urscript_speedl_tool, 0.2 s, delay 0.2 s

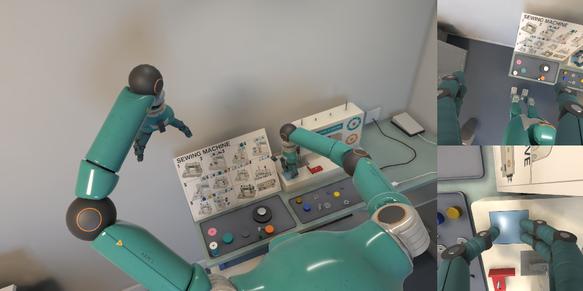R 146 1060 968, 0 100 0, -30 0 95, 29, tips 0 -24 145, 12 22 146, -12 22 146. L -245 534 647, -14 96 24, 90 2 44, 126, tips 0 75 145, 12 -74 147, -12 -74 147. Base. Camera 1136, -11 65 75, 99 17 0

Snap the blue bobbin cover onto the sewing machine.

speedl(in_tool([-0.001, 0.006, -0.074, 0.00, 0.00, 0.00]), a=5) # right
rq_move(196) # right
set_thumb([0.000, 0.000, 0.000]) # right
set_index([0.000, 0.004, 0.008]) # right
set_middle([0.000, 0.000, 0.000]) # right
speedl(in_tool([0.001, -0.002, 0.010, 0.00, 0.00, 0.00]), a=5) # left
rq_move(0) # left
set_thumb([0.000, 0.000, 0.000]) # left
set_index([0.000, 0.000, 0.000]) # left
set_middle([0.000, 0.000, 0.000]) # left
set_base([0.000, 0.000, 0.00])
